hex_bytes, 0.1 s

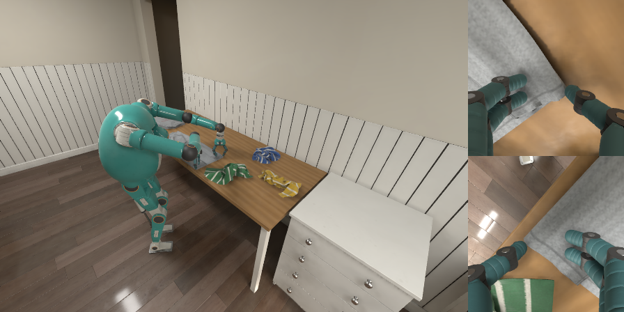R -241 837 1213, 0 100 -1, -1 1 100, 44, tips 0 -31 145, 12 30 147, -12 30 147. L -77 837 1384, 0 100 -1, 100 0 1, 44, tips 0 31 146, 12 -30 147, -12 -30 147. Base. Camera 1666, 2 52 85, 100 -5 0

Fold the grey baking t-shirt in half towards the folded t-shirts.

7FF801806800800800A77800800800800800800800800800800800800800800800A7C800800800800800800800800800800800800
